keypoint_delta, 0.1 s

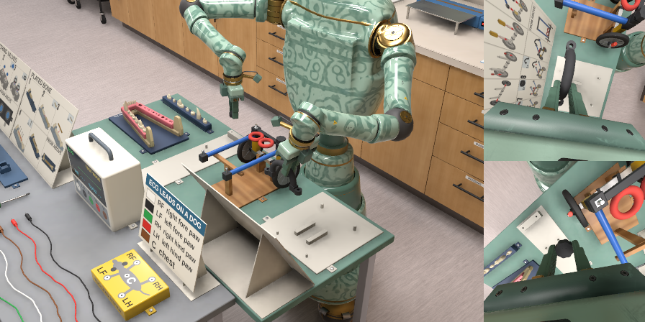R -46 1003 1783, 0 100 0, 26 0 -97, 30. L 117 943 1341, -20 95 26, 79 0 62, 17. Base. Camera 1202, -1 56 83, 100 2 0

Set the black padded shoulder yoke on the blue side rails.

R528485480501501468498500532 L500500500486500490513500511 B500500500
